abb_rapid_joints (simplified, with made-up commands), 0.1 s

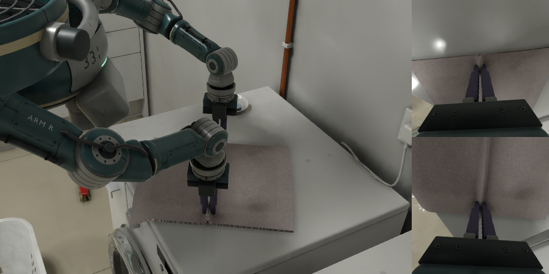R joints 52 -9 -77 53 -123 73 -43, 319 87 23, -4 20 -98, 98 21 0, 5. L joints 11 61 -33 100 59 -76 -53, 270 320 22, 1 -4 -100, 98 21 0, 5. Torso joints 666. Camera 551 -658 772, -25 77 -58, 95 31 1
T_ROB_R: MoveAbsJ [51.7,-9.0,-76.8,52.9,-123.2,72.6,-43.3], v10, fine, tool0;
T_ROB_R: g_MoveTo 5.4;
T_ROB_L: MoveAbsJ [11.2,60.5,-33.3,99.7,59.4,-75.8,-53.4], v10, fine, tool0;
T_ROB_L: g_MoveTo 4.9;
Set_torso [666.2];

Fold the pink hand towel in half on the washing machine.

T_ROB_R: MoveAbsJ [53.9,-5.8,-75.9,62.6,-122.6,78.1,-37.3], v400, fine, tool0;
T_ROB_R: g_MoveTo 5.7;
T_ROB_L: MoveAbsJ [12.5,64.2,-31.3,104.7,63.0,-79.5,-52.4], v200, fine, tool0;
T_ROB_L: g_MoveTo 5.5;
